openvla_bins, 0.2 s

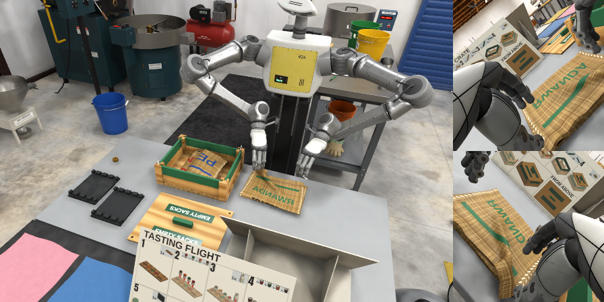R 150 51 1348, -4 87 50, -4 49 -87, 56, tips 13 18 134, 25 84 135, 7 97 135, -12 97 131. L 329 83 1288, -20 92 35, 56 -18 81, 50, tips 13 -18 134, 25 -84 135, 7 -84 135, -12 -84 132. Base. Camera 918, 2 -80 -60

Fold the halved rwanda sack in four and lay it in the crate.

129 133 113 129 109 114 126 128 128 128 128 128 128 128 123 128 128 123 128 124 126 127 133 151 136 122 128 128 128 128 128 128 128 128 128 128 128 128 128 128 128
